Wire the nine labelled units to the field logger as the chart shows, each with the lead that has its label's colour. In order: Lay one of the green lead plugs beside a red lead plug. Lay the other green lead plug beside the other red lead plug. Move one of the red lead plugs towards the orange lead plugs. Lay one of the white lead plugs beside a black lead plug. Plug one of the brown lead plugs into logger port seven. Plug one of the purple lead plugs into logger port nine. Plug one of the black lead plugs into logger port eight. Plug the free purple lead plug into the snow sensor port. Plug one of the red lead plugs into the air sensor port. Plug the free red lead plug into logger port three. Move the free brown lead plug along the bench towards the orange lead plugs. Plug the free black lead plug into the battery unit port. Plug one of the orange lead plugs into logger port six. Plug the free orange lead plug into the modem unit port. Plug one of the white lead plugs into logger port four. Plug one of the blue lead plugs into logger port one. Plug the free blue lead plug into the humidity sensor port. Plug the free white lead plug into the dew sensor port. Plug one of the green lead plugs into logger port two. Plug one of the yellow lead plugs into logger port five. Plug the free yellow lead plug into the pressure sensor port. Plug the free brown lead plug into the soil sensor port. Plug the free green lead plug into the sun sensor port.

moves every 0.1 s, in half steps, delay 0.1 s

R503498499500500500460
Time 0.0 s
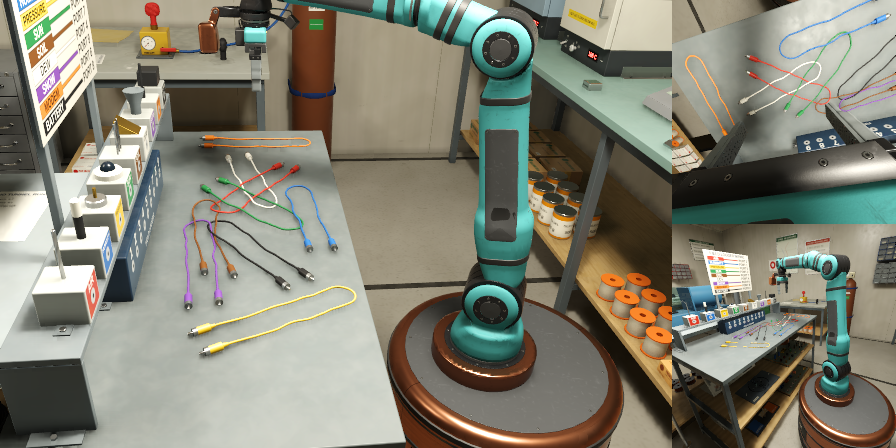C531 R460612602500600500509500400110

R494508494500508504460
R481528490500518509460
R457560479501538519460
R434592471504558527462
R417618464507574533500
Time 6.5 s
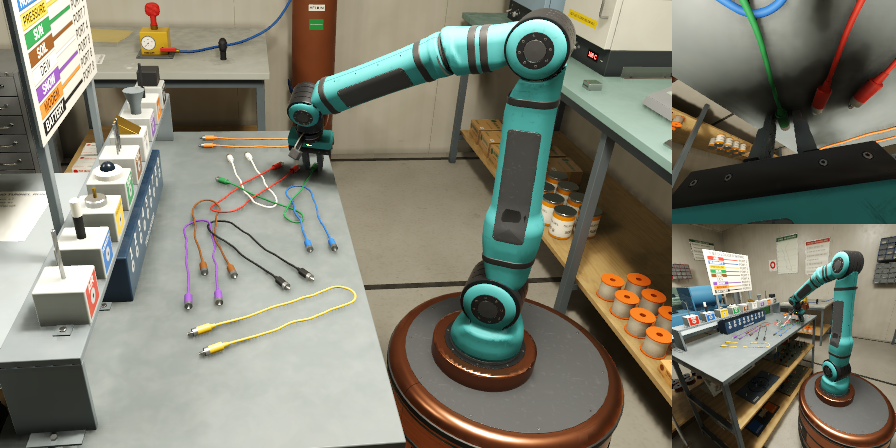C531 R494678628508591542402500520024

R485460485500490500500
R454440471500474500500
R421432457499454502500
R386436446499436502500
R367448440497422501500
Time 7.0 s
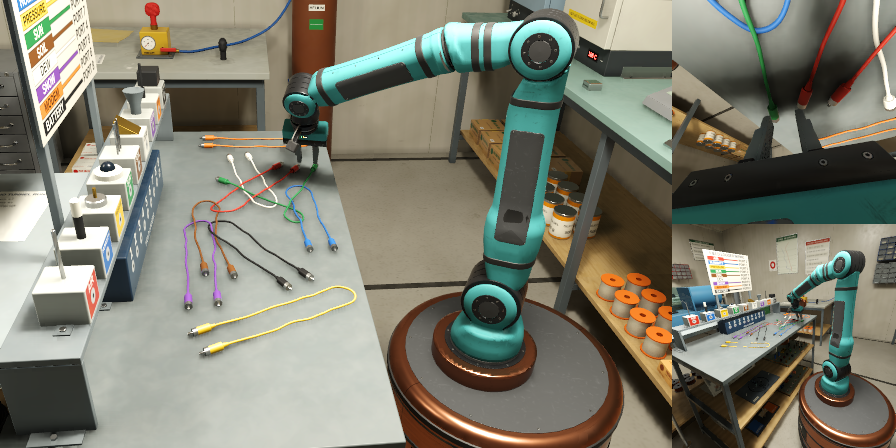C531 R488670625503591542400500507031

R356460438497416501500
R352466438497412501500
R349472439497412501500
R353480439497412501500
R370500446497422501500
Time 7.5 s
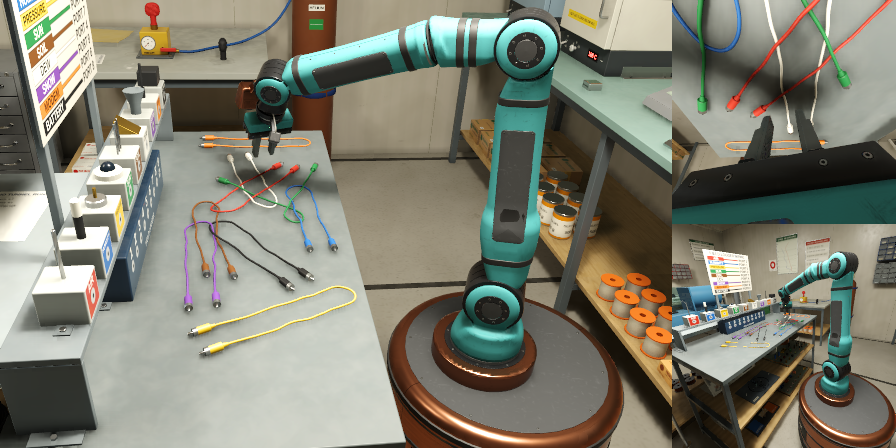C531 R458661612480591535414501450031

R395520455497436501500
R432534470499458502500
R464538483499478502500
R488526493499490502500
hold
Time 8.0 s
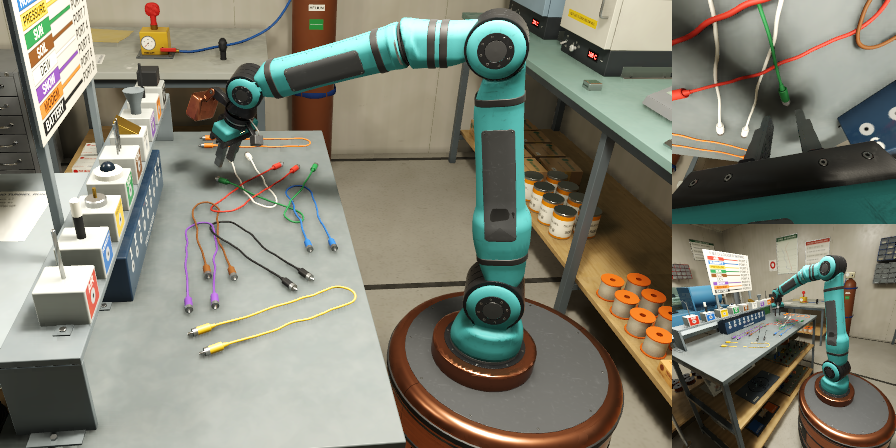C531 R438665603468592523442500418031

hold
hold
hold
hold
hold
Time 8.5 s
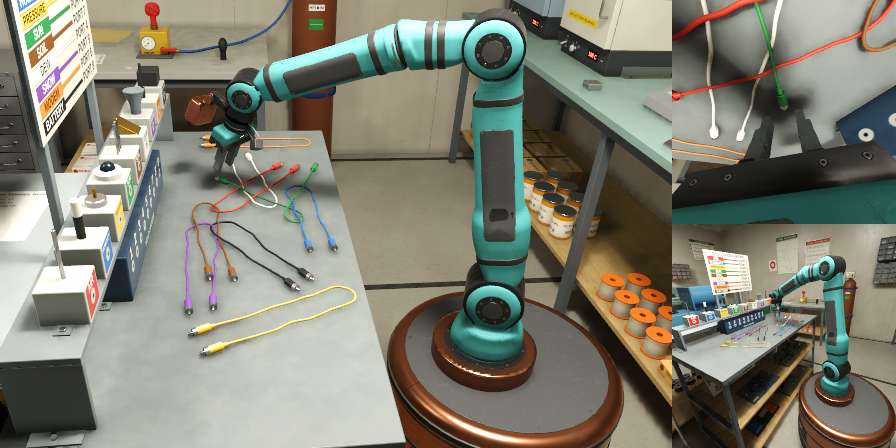C531 R437667603467592522444500417031

hold
hold
hold
hold
hold
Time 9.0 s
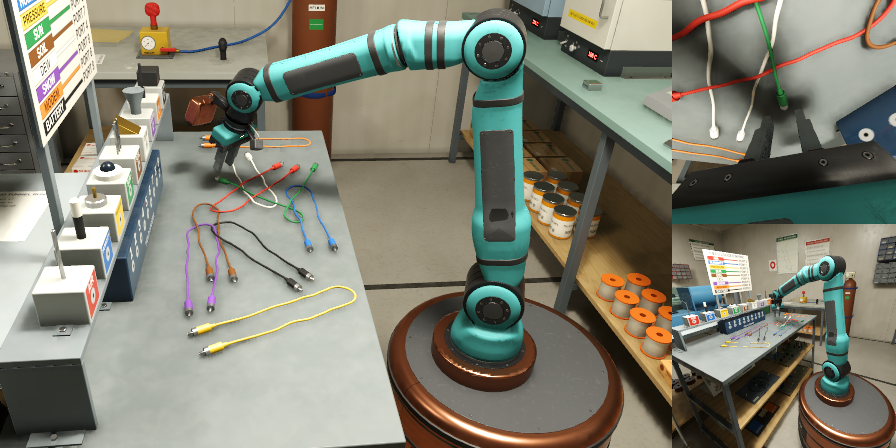C531 R437667603467592522444500417031

hold
hold
hold
hold
hold
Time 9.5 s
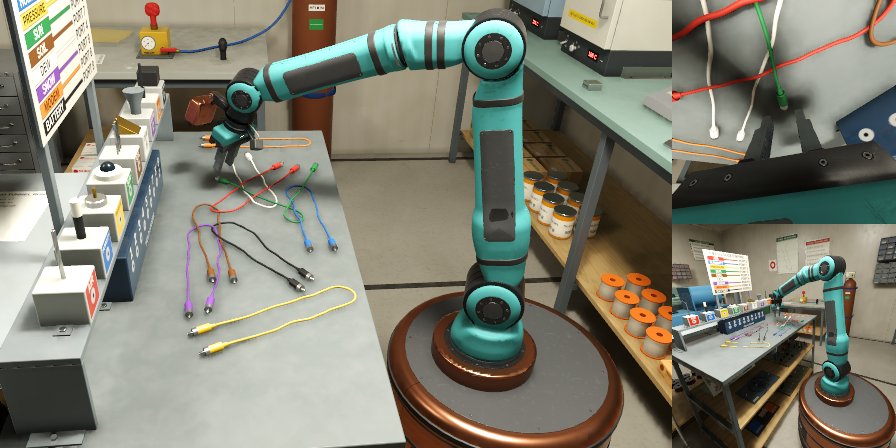C531 R437667603467592522444500417031

hold
hold
hold
hold
R502512496
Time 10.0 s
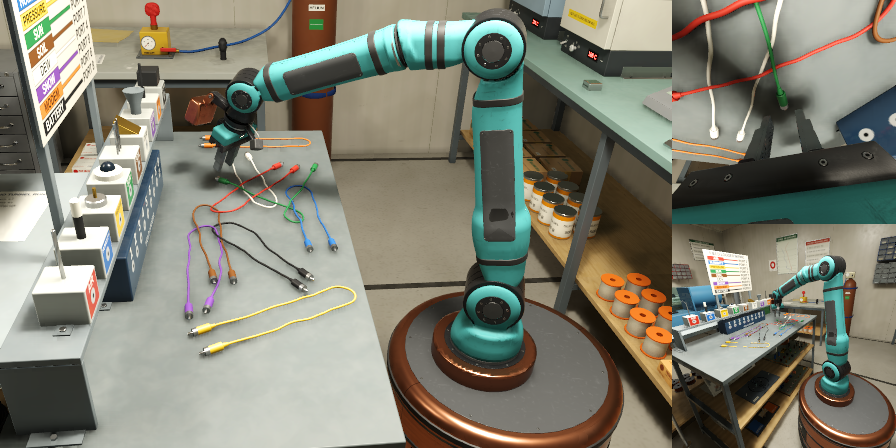C531 R437667603467592522444500417031

R502530496
R502546496
R504550497
R504544497
R504532497
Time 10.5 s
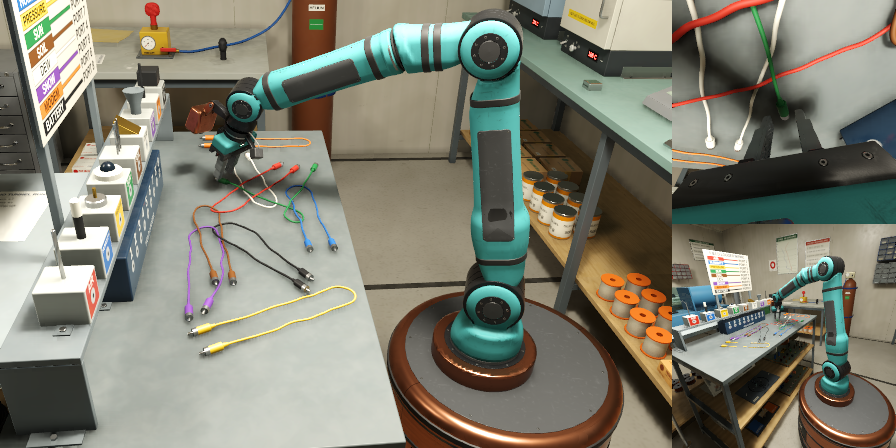C531 R437673602468592522444500417031

R502516496
R502506496500500500468
hold
hold
R503498499
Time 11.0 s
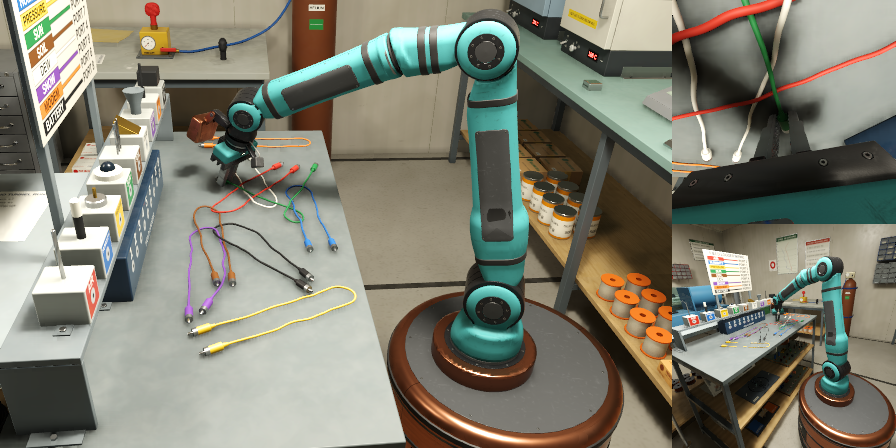C531 R437678602467592522444500417014

R503494499500502500500
R508480502500508500500
R516462504500516500500
R534452509500538500500
R554452513500560500500
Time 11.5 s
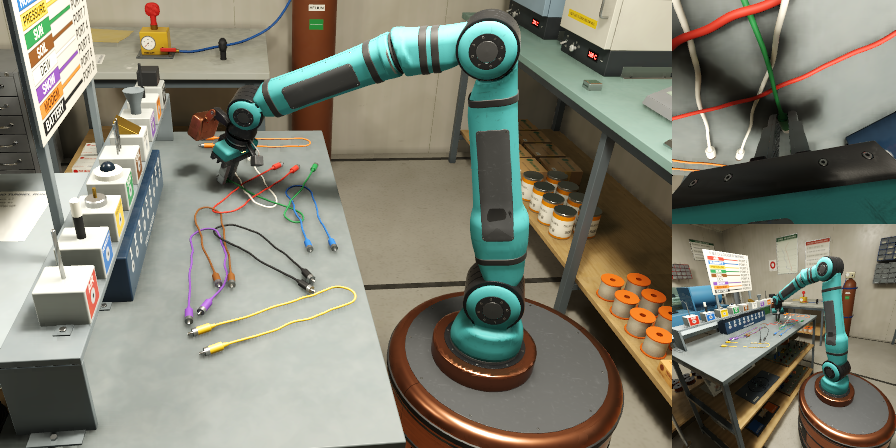C531 R438676602468592523440500420013

R570464517500578500500
R578478519501588498500
R580490520501592498500
R580498520501592498500
R577506521501590498500
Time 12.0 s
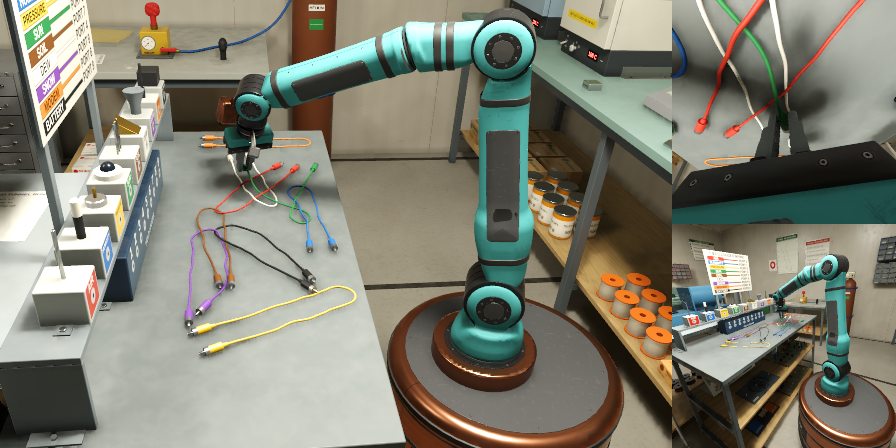C531 R452669606484592535408499461013

R574514519499584497500
R566524517499574497500
R554534513499560497500
R536538508501540498500
R520534504500522500500
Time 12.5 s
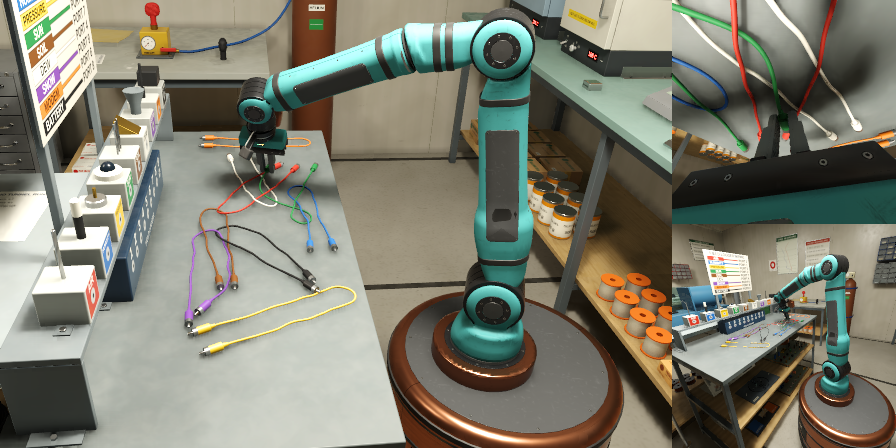C531 R466673611507592538402500519013

R509522500
R505510498
hold
hold
hold
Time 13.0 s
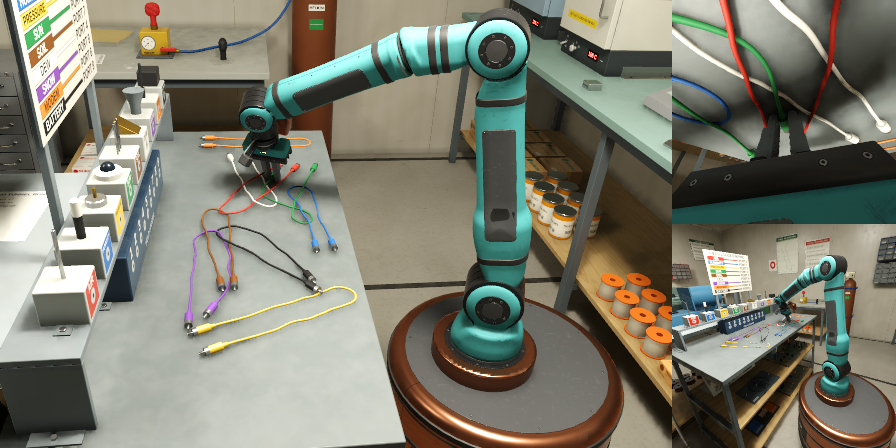C531 R468678611511592537404500528013

hold
hold
hold
hold
hold
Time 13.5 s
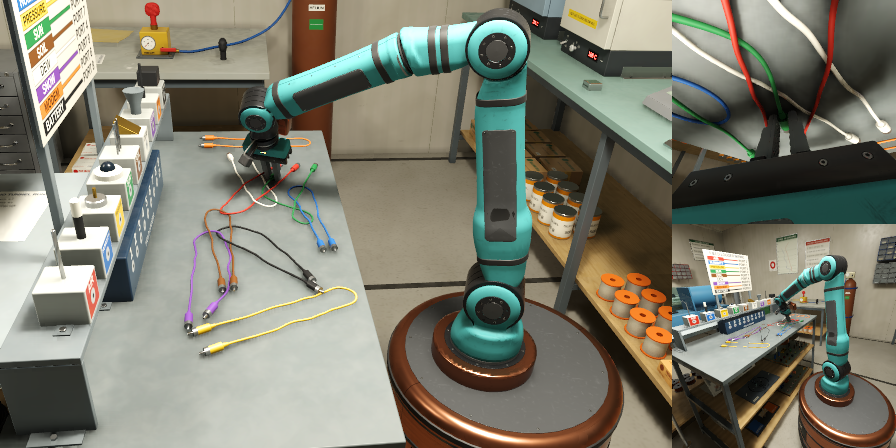C531 R468678611511592537404500528013

hold
hold
hold
hold
hold
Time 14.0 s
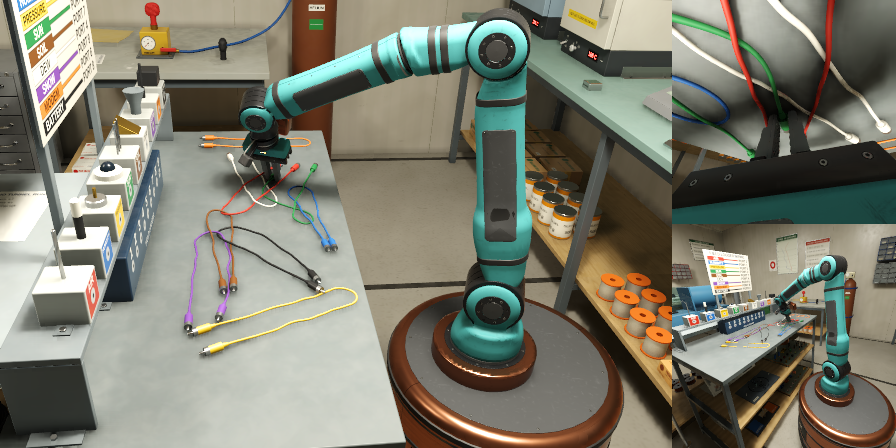C531 R468678611511592537404500528013

hold
hold
hold
hold
hold
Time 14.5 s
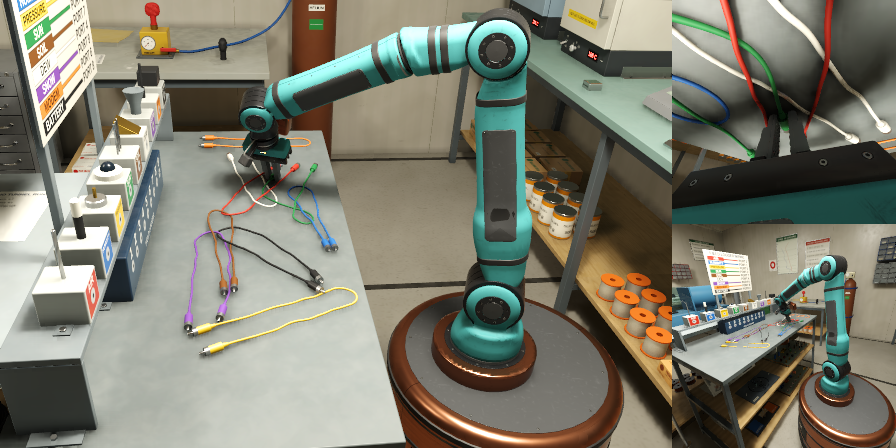C531 R468678611511592537404500528013

hold
R501498498500500500511
hold
hold
hold
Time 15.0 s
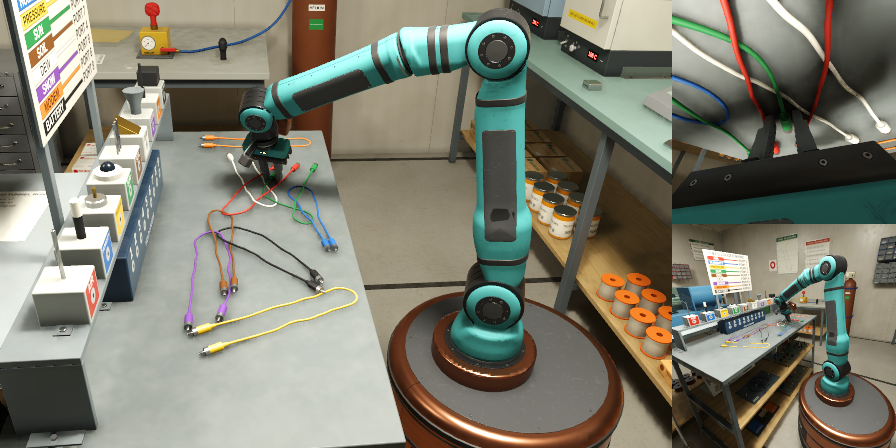C531 R468678611511592537404500528024

R501488498500502500507
R502468496
R501444512502512501500
R504424539503528499500
R506426569505544498500
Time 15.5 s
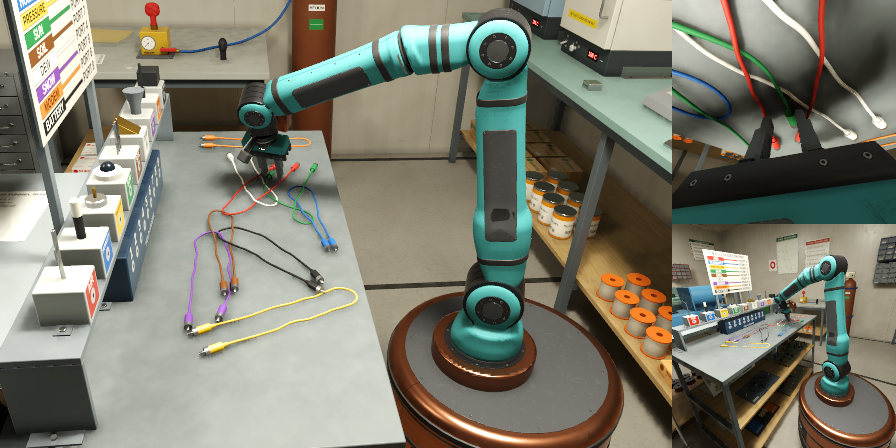C531 R468674611511592537405500530031

R507446588505554496500
R508476582505548496500
R506504556504534497500
R505516528
R504512509
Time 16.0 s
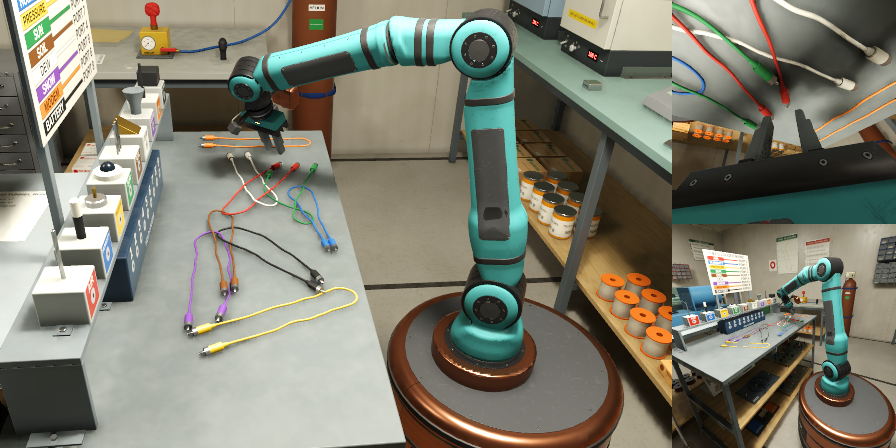C531 R469665627524591533419500559031

hold
hold
hold
hold
hold
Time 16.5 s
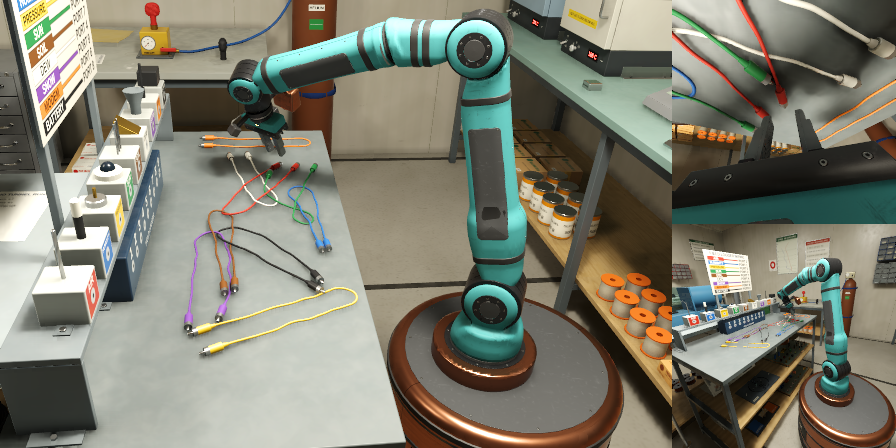C531 R469667628525591534420500561031

hold
hold
hold
hold
hold
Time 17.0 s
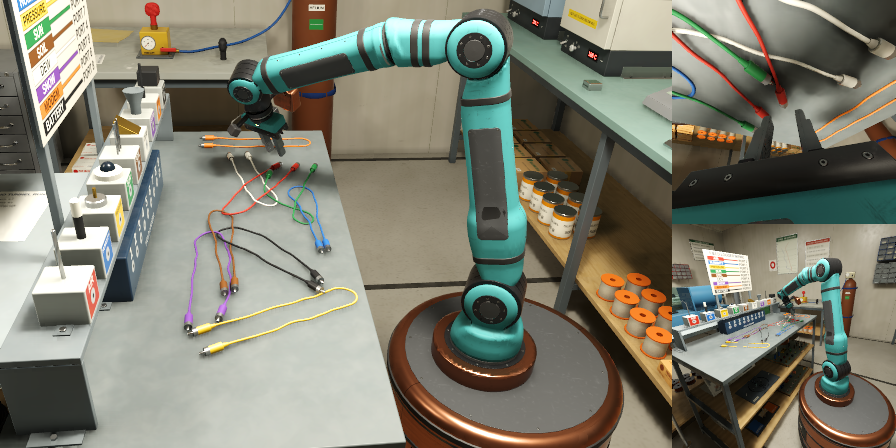C531 R469667628525591534420500560031

R499512497497500494500
R497526496491500486500
R495544497489500483500
R496548498491500484500
R502542496494500490500
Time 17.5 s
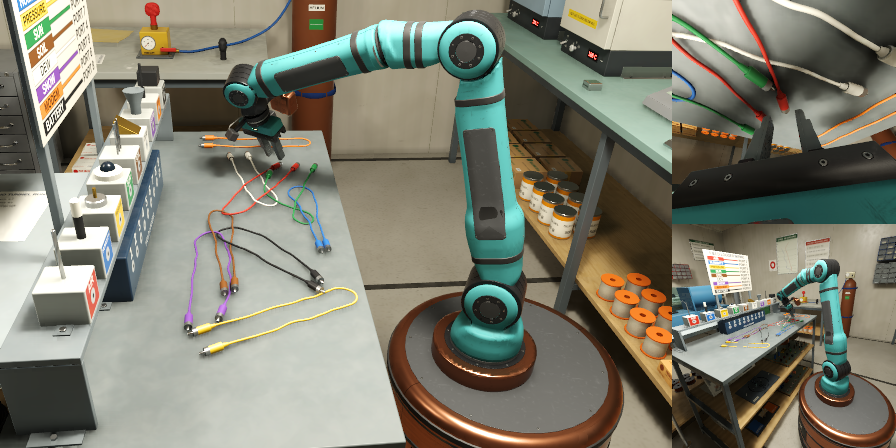C531 R468671628531590530421507560031

R505530496497500494500
R504516497
R501506498500500500469
R501500498
hold
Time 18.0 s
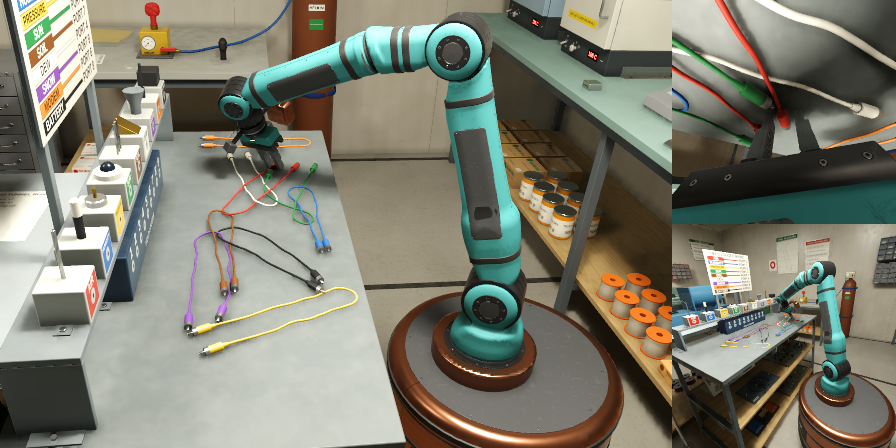C531 R468677628535589528421512560017

hold
R501494498
R496476500500496500500
R481456501500490500500
R446436507500468500500
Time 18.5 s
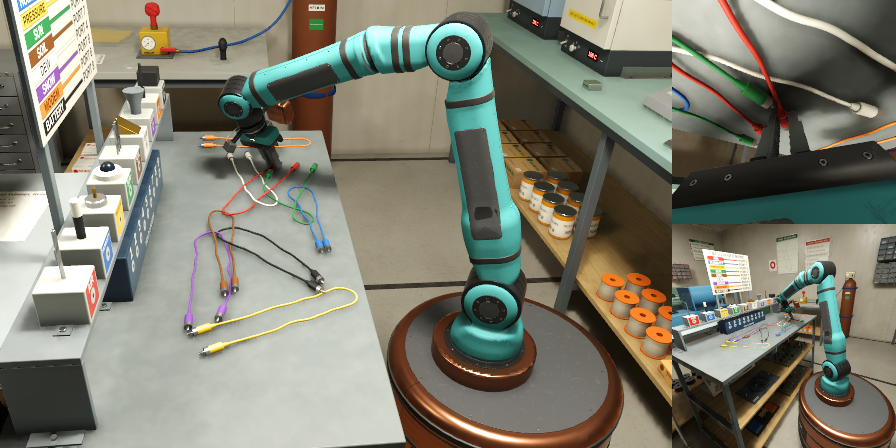C531 R468676627535589528420512559013

R407430512500444500500
R372446518500422500500
R353468521502412501500
R347500522502410501500
R352522522501414503500
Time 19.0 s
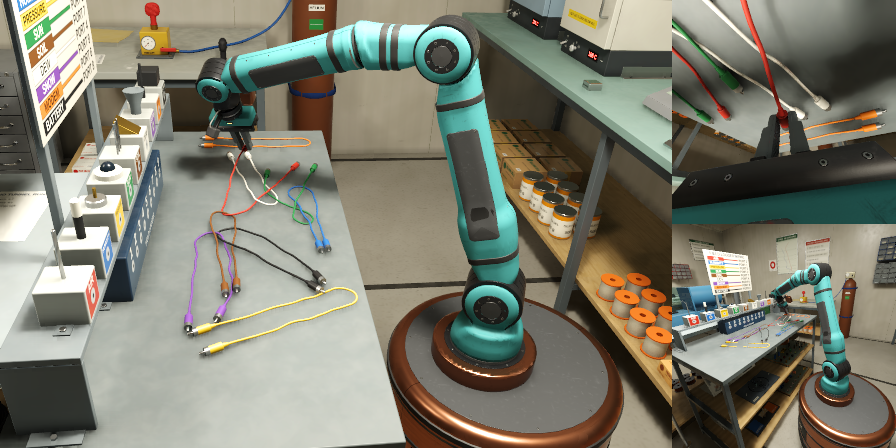C531 R445665631519589540402513518013

R376542520501428503500
R406550515501444503500
R443550508501464503500
R471542503501480503500
R488526501
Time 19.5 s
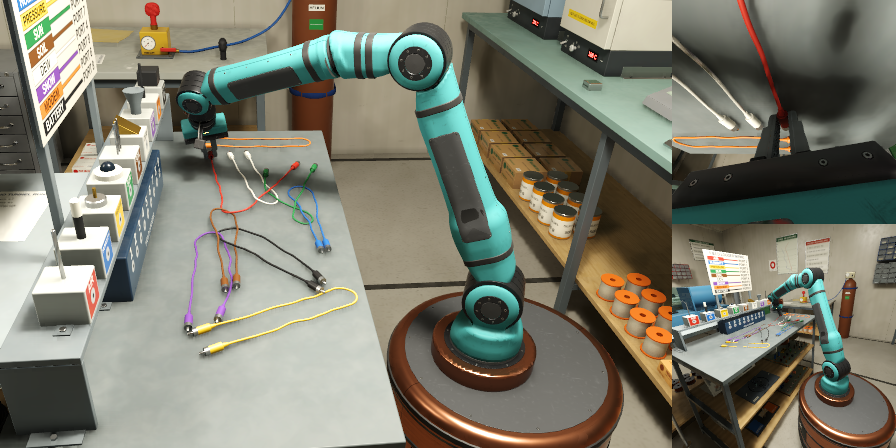C531 R423675634500589545404513474013

hold
hold
hold
hold
hold
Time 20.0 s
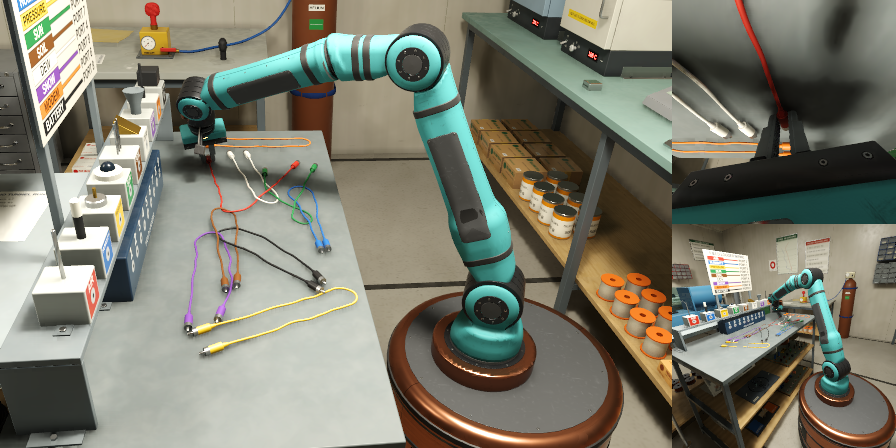C531 R422677634498589545405512472013

hold
hold
hold
hold
hold
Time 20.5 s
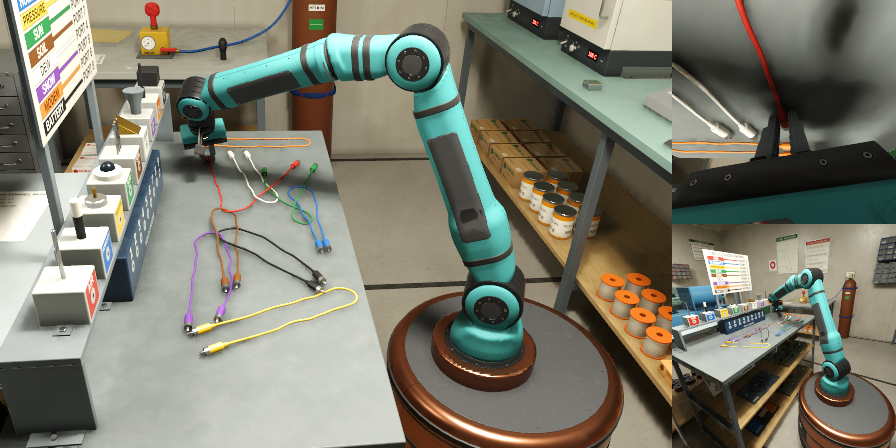C531 R422677634498589545405512472013

R504496497500500500511
hold
hold
R501498498
R501494498500500500506
R502478496
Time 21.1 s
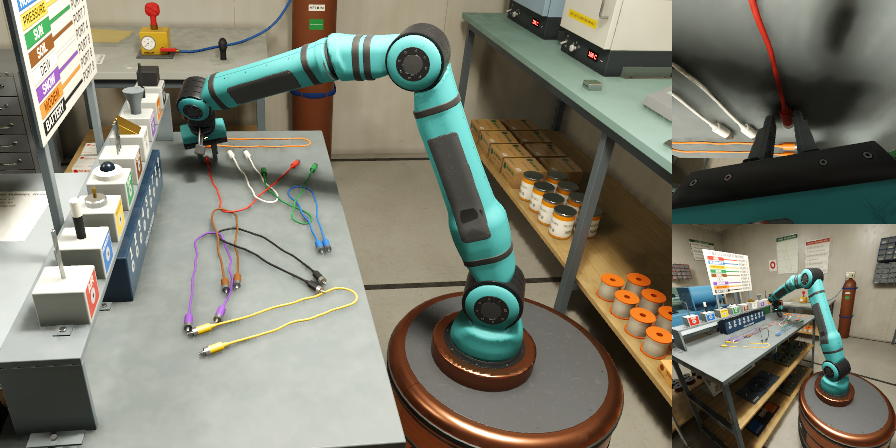C531 R422677634498589545405512472024

R509456496499498502500
R528434511496494507500
R550424529492490511500
R567438549488486514500
R570462556488484514500
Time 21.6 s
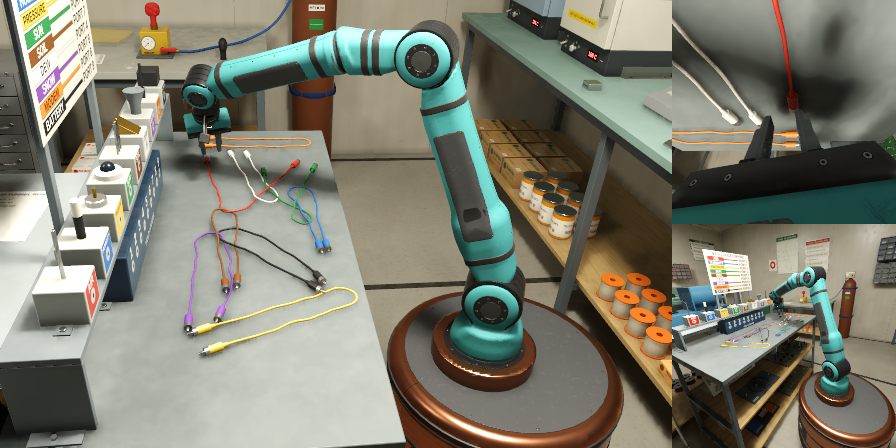C531 R426669636495590543405509469030

R553494545492488511500
R533514527494492506500
R515516510
hold
hold
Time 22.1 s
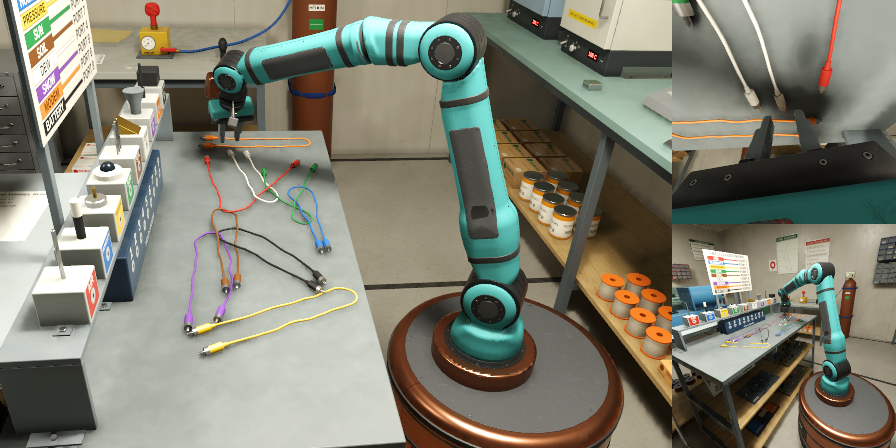C531 R435666644485592536408500462030

hold
hold
R503512499505500503500
R503528499509498505500
R503544499511498506500
R503550499509498505500
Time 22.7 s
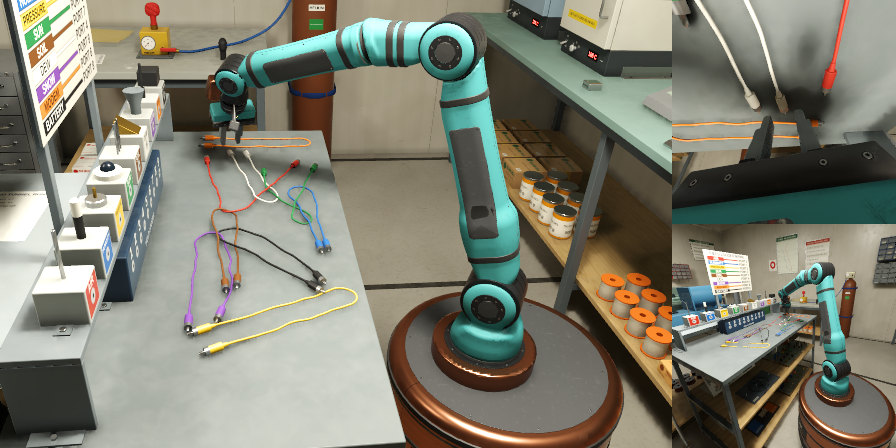C531 R436669644484591538408500461030

R503542499507498504500
R503532499
R503516499
R503506499502500501469
hold
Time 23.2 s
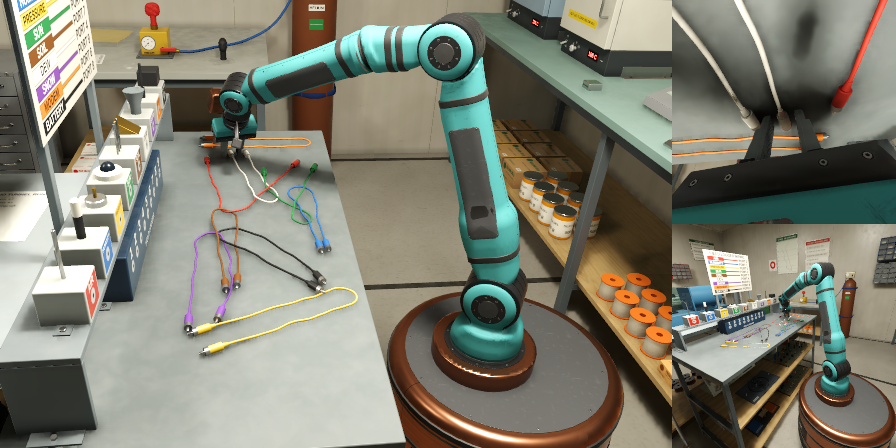C531 R436678644482589542408500460030

R501498498
hold
R501494498
R504476493499496502500
R509450484499488502500
R520414459500468500500
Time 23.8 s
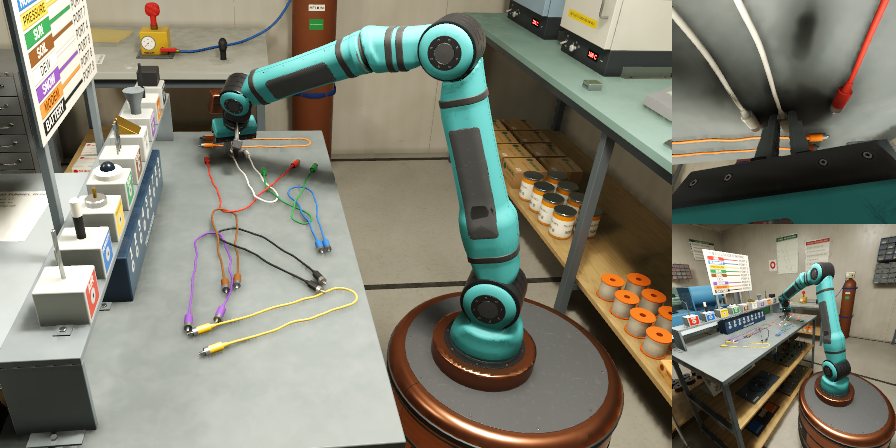C531 R436677644481589542408500460013

R532388431500446500500
R545378404500426500500
R553378385500414500500
R559388373500408500500
R561396365500404500500
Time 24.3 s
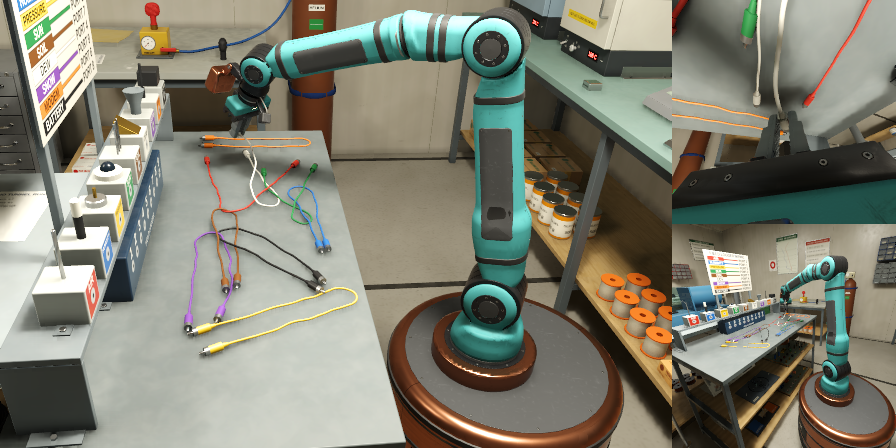C531 R444654628465589530436501423013

R565408358499402502500
R570422354497402501500
R573438348498400499500
R577454344498400499500
R581474341498398499500
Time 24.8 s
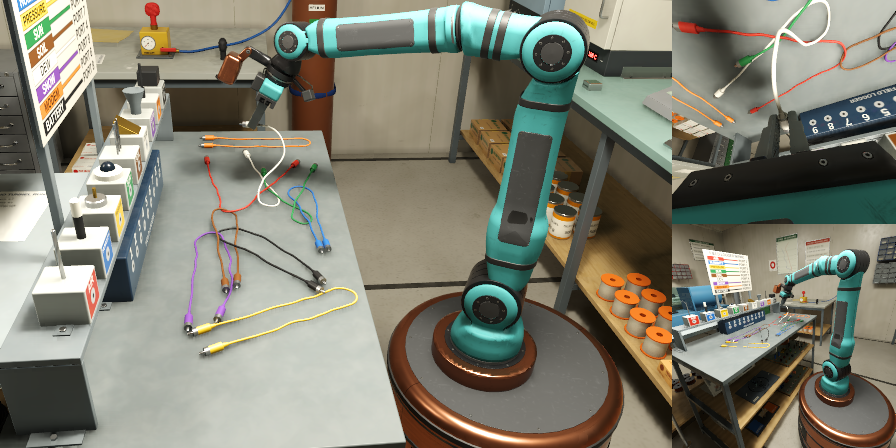C531 R457638601454589504494501400013

R584490341498398499500
R584512343498398499500
R585528346498398499500
R586544349497400496500
R587556351497400496500
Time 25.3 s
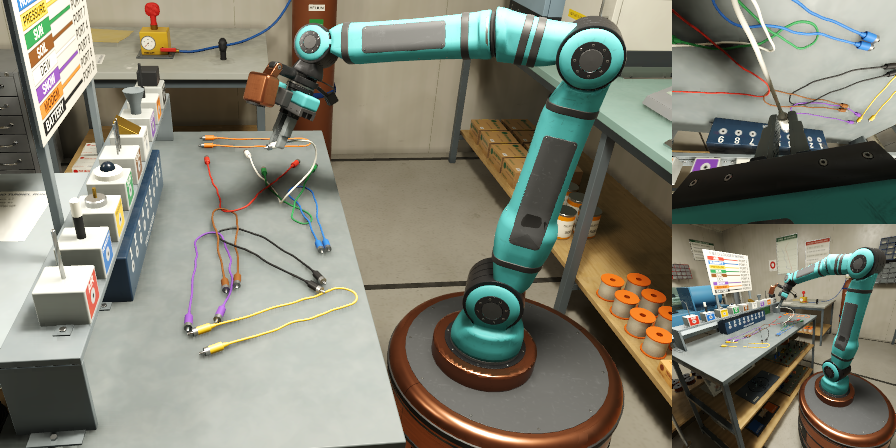C531 R476638565465589470569502427013

R587566356497402496500
R586576360499402497500
R586584365499404497500
R586590369499404497500
R581596378499408497500
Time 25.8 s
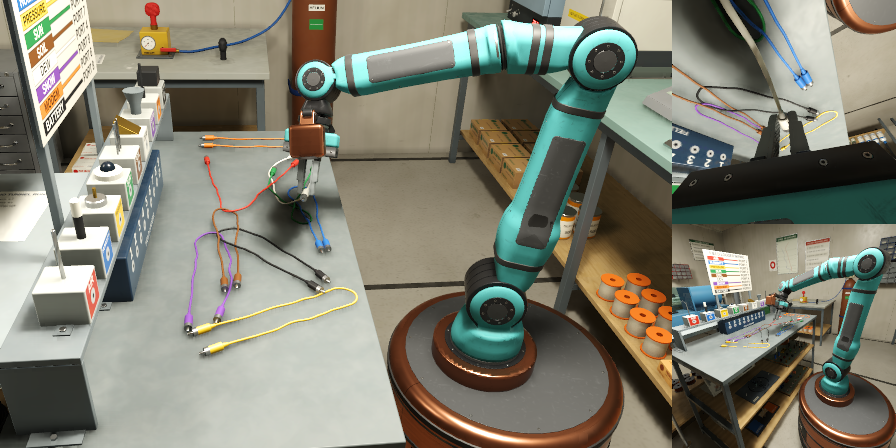C531 R494653535494589456599501490013

R576598389499414497500
R563596409499428497500
R550588432499446497500
R532572458498466499500
R519554478498482499500
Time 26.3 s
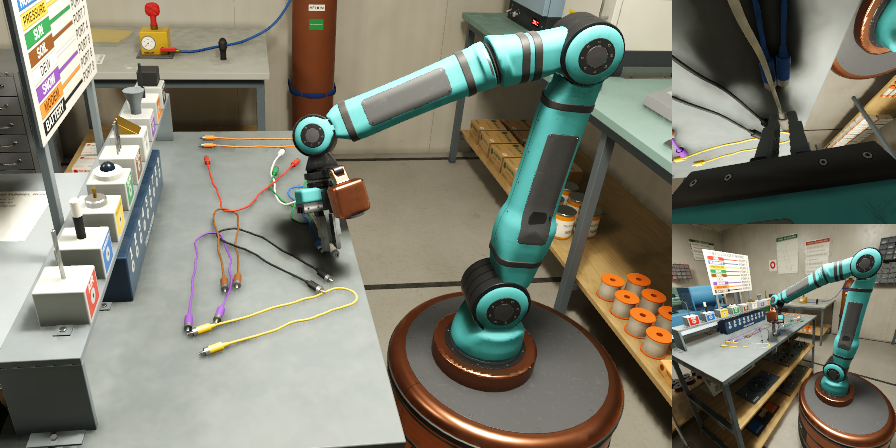C531 R507673515519589459590500543013

R507530490
R504514497500496500500
hold
hold
hold
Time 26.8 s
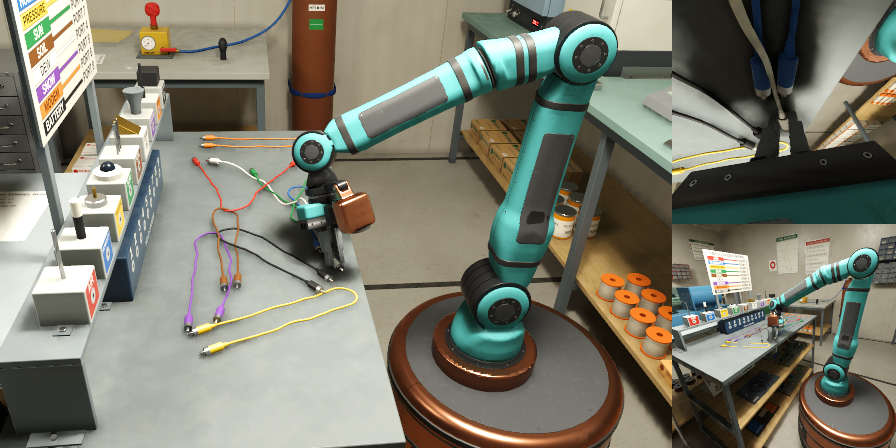C531 R509678513522589460587501548013

hold
hold
hold
hold
hold
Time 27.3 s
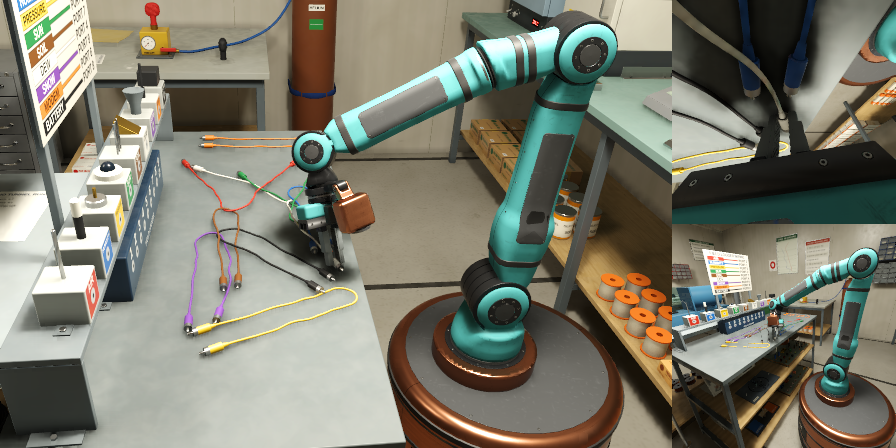C531 R509678513522589460587501549013

hold
hold
hold
hold
hold
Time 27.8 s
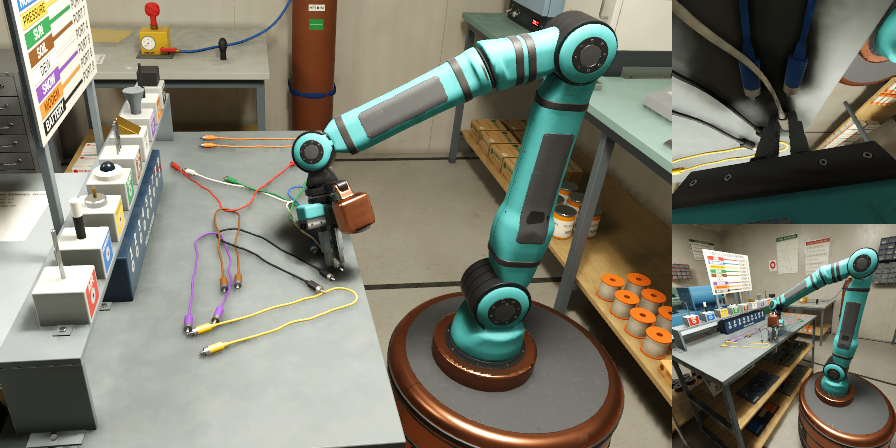C531 R509678513522589460587501549013

hold
hold
hold
hold
hold
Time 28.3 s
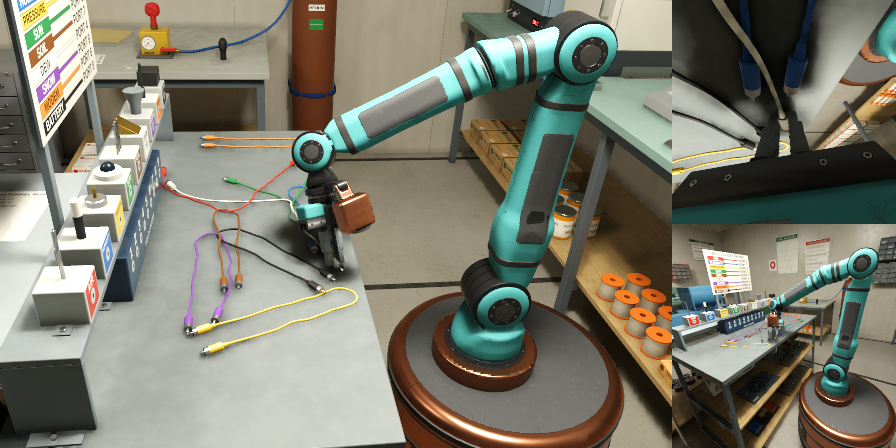C531 R509678513522589460587501549013

hold
hold
hold
hold
hold
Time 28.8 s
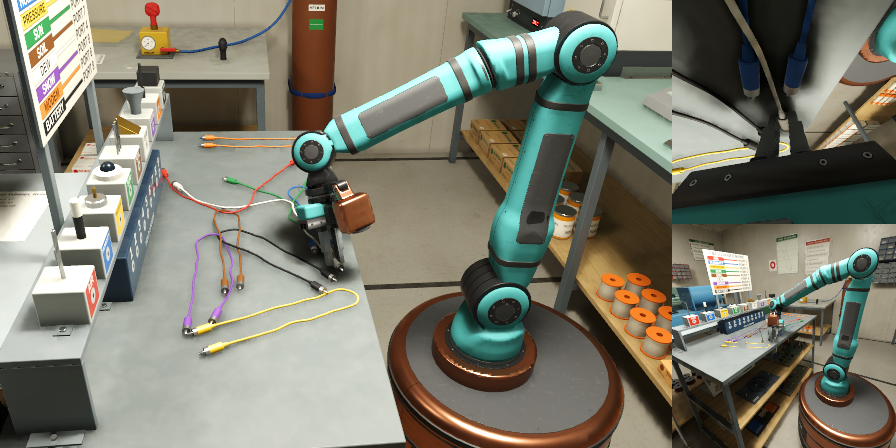C531 R509678513522589460587501549013

hold
hold
hold
hold
hold
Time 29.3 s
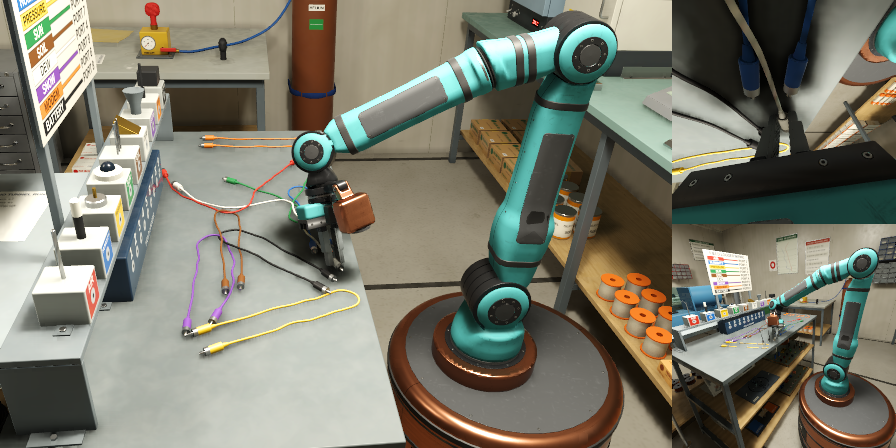C531 R509678513522589460587501549013

hold
hold
hold
hold
hold
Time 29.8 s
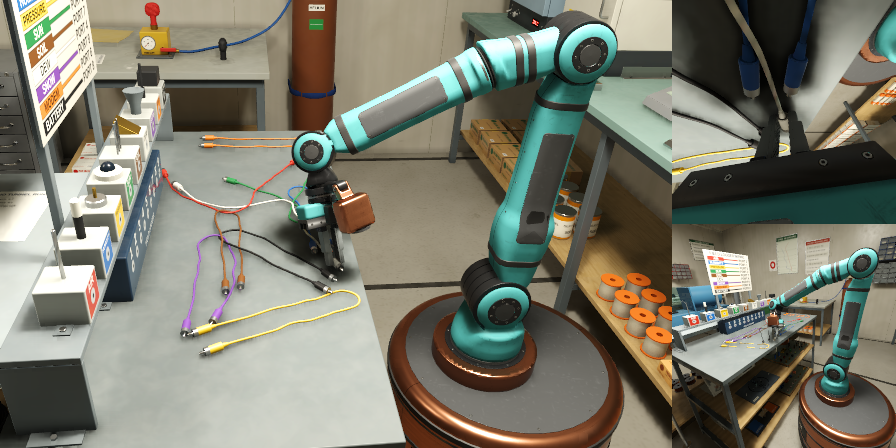C531 R509678513522589460587501549013

hold
R502498501500500500500
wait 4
R502498501500500500511
hold
hold
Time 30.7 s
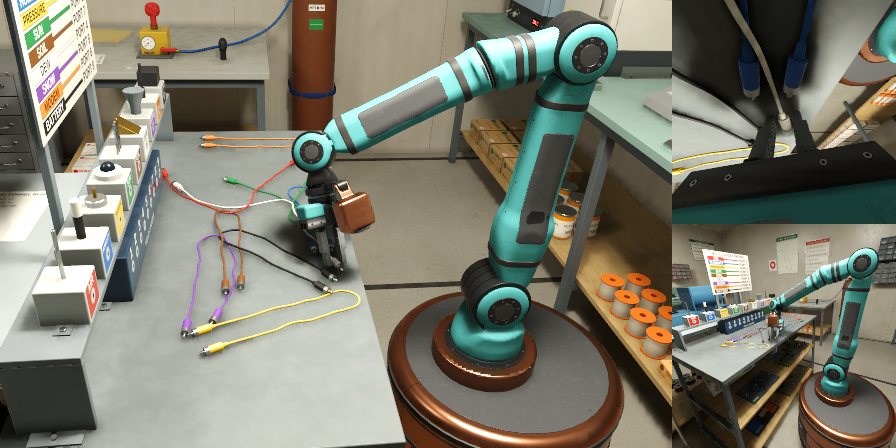C531 R509678513522589460587501549023

hold
R498490499500502500500
R493474501
R471456496495506497500
R440438486486510492500
R405434469476516489500
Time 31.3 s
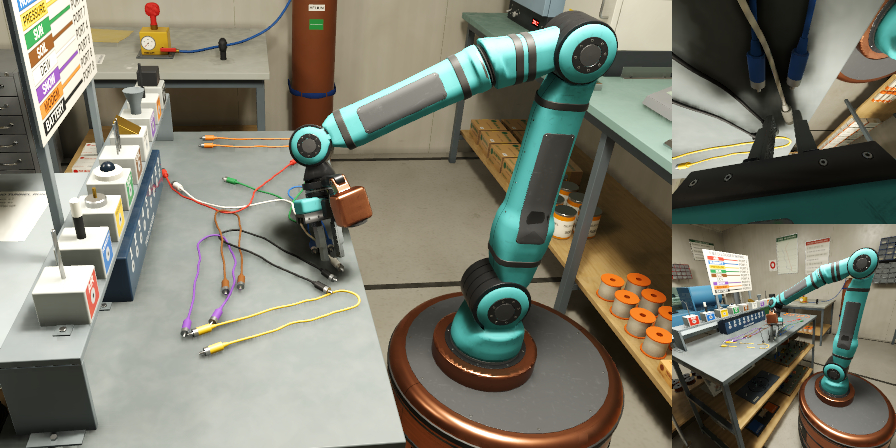C531 R506673513522588458588500547024

R382440453469518486500
R369450443465522486500
R363458438462524486500
R360466436461524488500
R361472434460524490500
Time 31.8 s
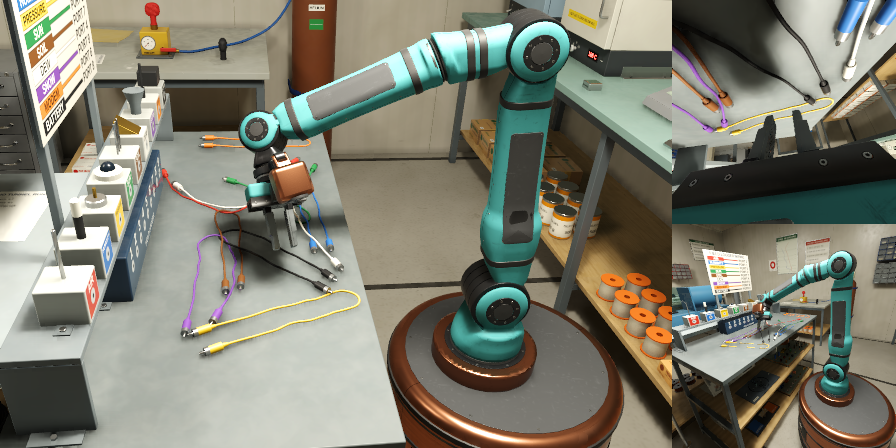C531 R483663504523576439594500535024

R372488438464522492500
R392510447470520493500
R422526460477514497500
R454534475485510499500
R480528487
